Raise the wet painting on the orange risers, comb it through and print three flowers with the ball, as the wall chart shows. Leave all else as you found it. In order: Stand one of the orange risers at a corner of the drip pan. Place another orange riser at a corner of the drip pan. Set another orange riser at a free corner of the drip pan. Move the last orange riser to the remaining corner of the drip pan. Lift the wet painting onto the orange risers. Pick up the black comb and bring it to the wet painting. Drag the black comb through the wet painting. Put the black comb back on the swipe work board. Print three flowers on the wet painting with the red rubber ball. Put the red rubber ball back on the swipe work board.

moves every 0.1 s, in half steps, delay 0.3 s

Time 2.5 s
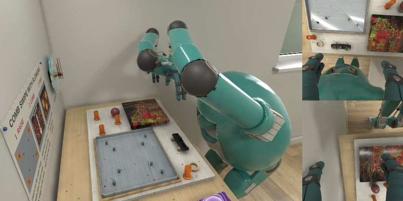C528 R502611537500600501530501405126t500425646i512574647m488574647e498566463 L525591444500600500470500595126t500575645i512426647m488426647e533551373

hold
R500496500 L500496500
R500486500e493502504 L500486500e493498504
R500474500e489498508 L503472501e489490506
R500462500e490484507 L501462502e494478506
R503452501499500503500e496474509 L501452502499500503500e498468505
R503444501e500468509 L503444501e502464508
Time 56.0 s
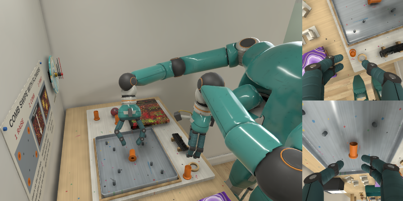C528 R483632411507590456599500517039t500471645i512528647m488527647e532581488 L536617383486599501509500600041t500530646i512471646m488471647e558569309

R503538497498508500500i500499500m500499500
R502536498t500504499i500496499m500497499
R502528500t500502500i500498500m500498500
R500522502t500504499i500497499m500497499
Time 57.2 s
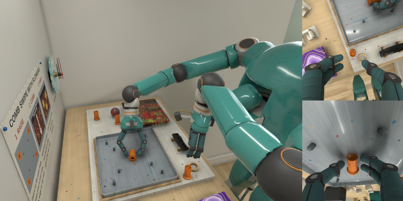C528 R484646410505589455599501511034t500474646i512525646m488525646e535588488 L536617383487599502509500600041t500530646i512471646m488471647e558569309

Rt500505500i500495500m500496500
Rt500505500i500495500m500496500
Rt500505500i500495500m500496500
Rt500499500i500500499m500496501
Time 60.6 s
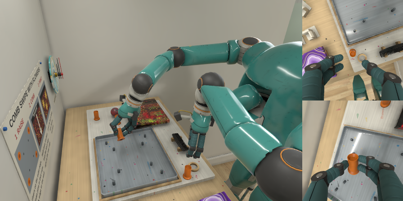C528 R470627419458590508572528563018t500484645i512519646m488518646e528566480 L536617383487599502509500600041t500530646i512471646m488471647e558569309

R486502509523482522500
R486500509523484522500
R484502512523484524500
R484502510523482524500
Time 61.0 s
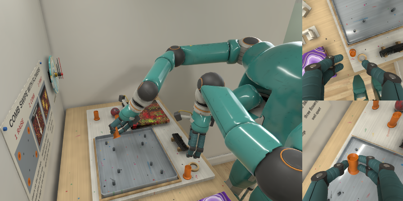C528 R466627422442580518558525577018t500484645i512519646m488518646e528565478 L536617383487599502509500600041t500530646i512471646m488471647e558569309

R484502510525482521500
R486502509525484521500
R486502511523484522500
R484502512523484522500
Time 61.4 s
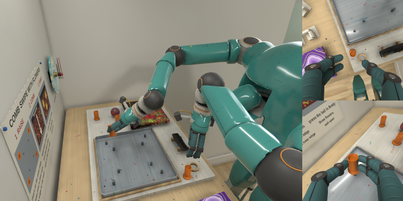C528 R462627424427565522543518588018t500484645i512519646m488518646e528565478 L536617383487599502509500600041t500530646i512471646m488471647e558569309

R484504512523484522500
R486512511523484520500
R488520511520486518500
R491530506513490512500
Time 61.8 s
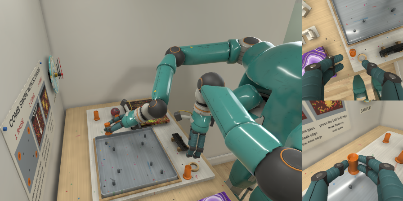C528 R459627426416549523531509595018t500484645i512519646m488518646e528565477 L536617383487599502509500600041t500530646i512471646m488471647e558569309

R496534501
R500522500
hold
hold
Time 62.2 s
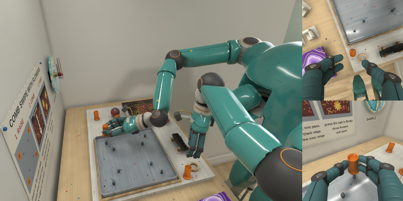C528 R456633428410537520522500598018t500484645i512519646m488518646e529570476 L536617383487599502509500600041t500530646i512471646m488471647e558569309

hold
R497516503498500500500
R495530503
R496534501498500500500
R498528498
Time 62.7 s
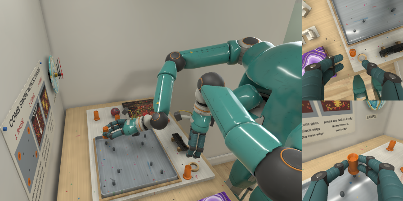C528 R456634428410537520522500598018t500484645i512519646m488518646e529572476 L536617383486599502509500600041t500530646i512471646m488471647e558569309

R500522500
R500520502
R500518500
R500516500t500506498i500494498m500495498
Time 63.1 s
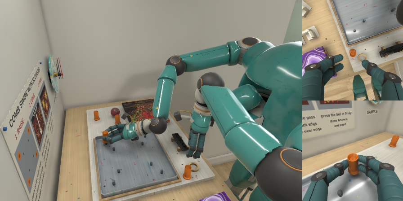C528 R455640428409537520522502598018t500484645i512519646m488518646e530576474 L536617383487599502509500600041t500530646i512471646m488471647e558569309

Rt500502499i500498499m500498499
R500504500t500499500i500501500m500501500
Rt500498500i500502500m500502500
Rt500497500i500503500m500503500
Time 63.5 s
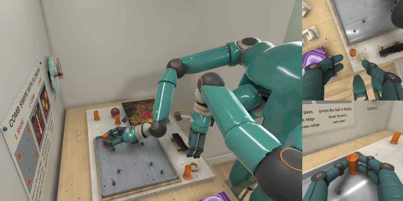C528 R455644429409537520522502598018t500483645i512519646m488518646e531578473 L536617383487599502509500600041t500530646i512471646m488471647e558569309

Rt500496500i500504500m500504500
Rt500495500i500503500m500504500
Rt500496500
Rt500497500
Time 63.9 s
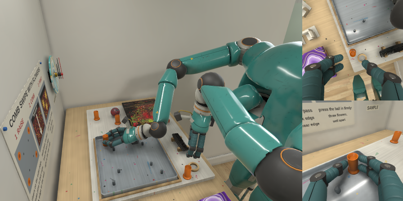C528 R455644429409537520522502598024t500480645i512522646m488521646e531579473 L536617383487599502509500600041t500530646i512471646m488471647e558569309

hold
hold
hold
R500482500t500495500i500505500m500505500
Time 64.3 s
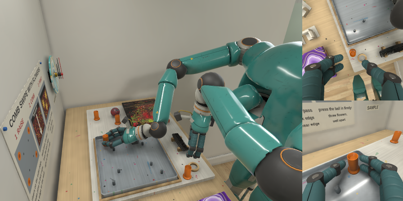C528 R455644429409537520522502598032t500475645i512524647m488524646e531579473 L536617383487599502509500600041t500530646i512471646m488471647e558569309

R500460500
R500438500
R500426502498502500500
R501424504492506500500
R502436510484512499500e495456517
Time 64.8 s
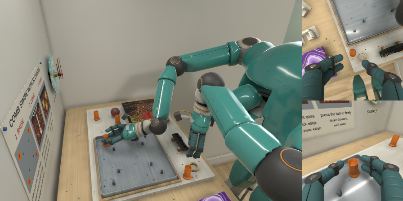C528 R455636429409537520522502598040t500471645i512528647m488528646e529573476 L536617383487599502509500600041t500530646i512471646m488471647e558569309

R502464518473520500500
R501488524464528502500
R504502528455532501500
R504502530453534502500
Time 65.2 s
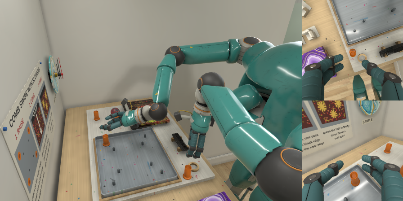C528 R456623431411540523531514594041t500470645i512529647m488529646e528564480 L536617383486599502509500600041t500530646i512471646m488471647e558569309

R502502530453534502500
R502502530453534502500
R502502530453534500500
R503502532453534502500
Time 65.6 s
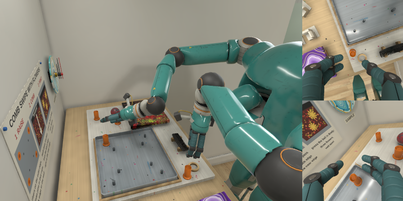C528 R457624438418548530552544573041t500470645i512529647m488529646e529568485 L536617383487599502509500600041t500530646i512471646m488471647e558569309

R505502532453534502500
R503502532451534502500
R502500530451534502500
R503502532453534500500
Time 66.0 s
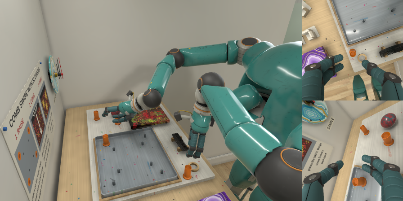C528 R458624445425558532566565536041t500470645i512529647m488529646e531572492 L536617383487599502509500600041t500530646i512471646m488471647e558569309

R505502532453532500500
R505502532453532502500
R503502534453534502500
R503502534453534502500
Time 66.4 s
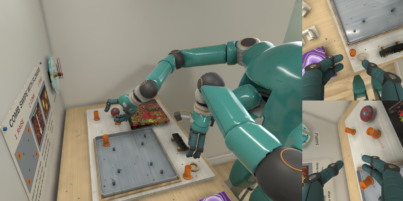C528 R459625451433568528569572493041t500470645i512529647m488529646e533575500 L536617383487599502509500600041t500530646i512471646m488471647e558569309

R505502532453534500500
R505502532453534500500
R503502532453534502500
R503504534453534502500
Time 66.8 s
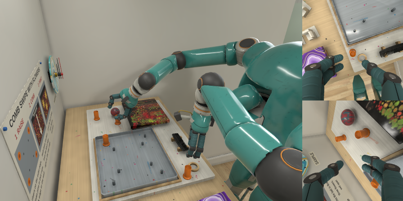C528 R460625458437575521562564455041t500470645i512529647m488529646e536578507 L536617383487599502509500600041t500530646i512471646m488471647e558569309

R505504534451534502500
R505504532451532502500
R505502532455532501500
R504502530459530500500
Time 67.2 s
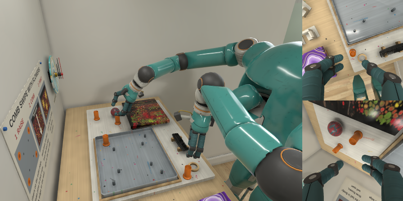C528 R461626465440580507541538417042t500470645i512529647m488529646e544584518 L536617383487599502509500600041t500530646i512471646m488471647e558569309

R503504524465524501500
R502504520474520501500
R503502514482514500500
R502500508488508501500
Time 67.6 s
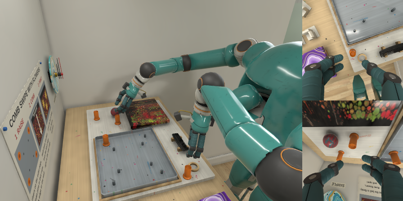C528 R462627471439579496520510403042t500470645i512529647m488529646e551588525 L536617383487599502509500600041t500530646i512471646m488471647e558569309

hold
hold
R500500500500500500500
hold
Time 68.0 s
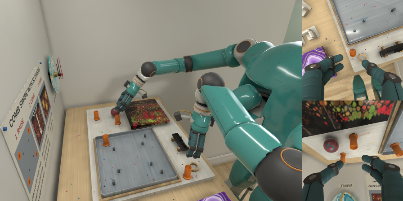C528 R463627473438578493513501401042t500470645i512529647m488529646e553589527 L536617383487599502509500600041t500530646i512471646m488471647e558569309

R500502500
R500514498
R497528497
R495540497
R493548497t500504500i500496500m500497500
R495546497t500505500i500495500m500496500
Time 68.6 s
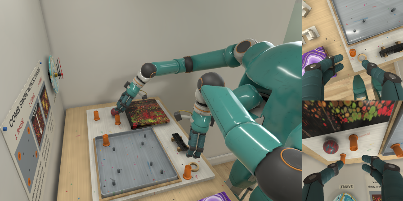C528 R462630473438578493513500401042t500470645i512529647m488529646e553591527 L536617383487599502509500600041t500530646i512471646m488471647e558569309

R498538498m500496500
R500528498i500499500m500499500
R500522500t500505498i500496499m500496499
R500512500t500502500i500499500m500499500
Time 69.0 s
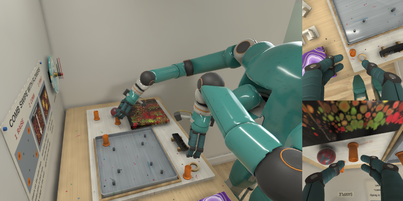C528 R461639472438578493513500401034t500474645i512525647m488526646e554595525 L536617383487599502509500600041t500530646i512471646m488471647e558569309

Rt500504499i500497499m500497500
Rt500498501i500501501m500500501
Rt500503501i500496501m500496501
Rt500503501
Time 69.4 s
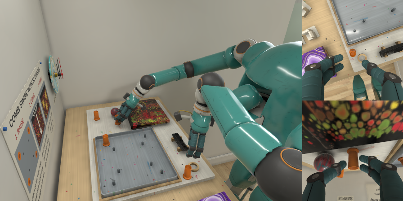C528 R461642472438578493512501401028t500478645i512522646m488523646e554596524 L536617383487599502509500600041t500530646i512471646m488471647e558569309

Rt500504500i500495500m500495500
Rt500505500i500494500m500494500
Rt500505500i500494500m500494500
Rt500500499i500494500m500499500
Rt500504498i500497498m500497498
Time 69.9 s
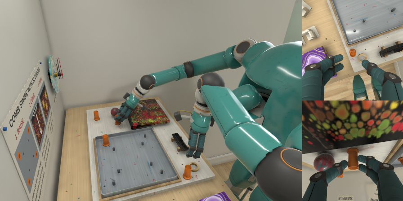C528 R461642472438578493512501401020t500481646i512518647m488519647e554596524 L536617383487599502509500600041t500530646i512471646m488471647e558569309

Rt500509496i500495497m500494497
Rt500511496i500494497m500493497
Rt500508497i500495498m500495498
hold
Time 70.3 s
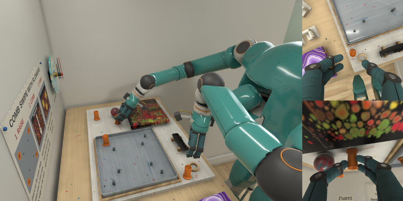C528 R461642472438578493512501401017t500482645i512516647m488517646e554596524 L536617383487599502509500600041t500530646i512471646m488471647e558569309

Rm500494498
Ri500494498
Rt500508497
hold
R500490500m500493498
R500474500t500509497
R500452498i500493498
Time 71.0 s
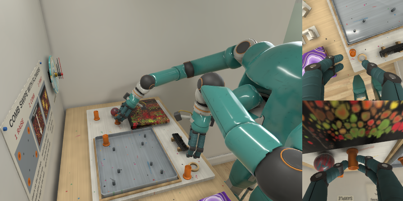C528 R461642472438578493512501401017t500483645i512516647m488517646e554596524 L536617383487599502509500600041t500530646i512471646m488471647e558569309

R501434496
R503434477500496500500
R506452443500492500500i500493497m500492498
R509472416500490498500t500509497
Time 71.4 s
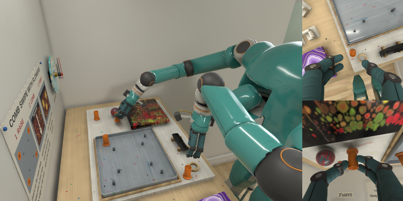C528 R461637472438578493513501401016t500483645i512516647m488517646e554594525 L536617383487599502509500600041t500530646i512471646m488471647e558569309

R511488406500488500500i500492497
R512498401500486500500t500510496m500492497 L500500500
R512500401500486500500
R510500402500486500500
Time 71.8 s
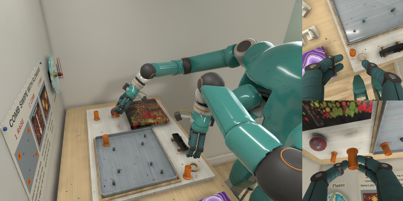C528 R463625458439579489519500402016t500483645i512516646m488517647e547591518 L536617383487599502509500600041t500530646i512471646m488471647e558569309

R511500399500486500500
R512500401500486500500
R510500402500488500500
R512500401500488500500
